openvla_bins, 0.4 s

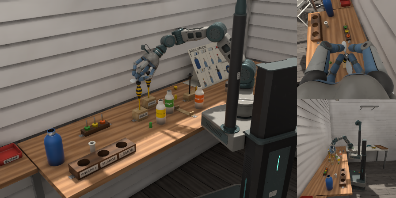R -61 -128 1727, -65 76 -6, 8 14 99, 24, tips 0 -21 156, 21 0 156, 0 21 157, -23 0 157. Base. Camera 859, -3 -91 -41

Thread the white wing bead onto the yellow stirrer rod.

125 126 126 128 128 128 62 128 121 129 135 128 129 128 136 129 121 128 129 128 128 128
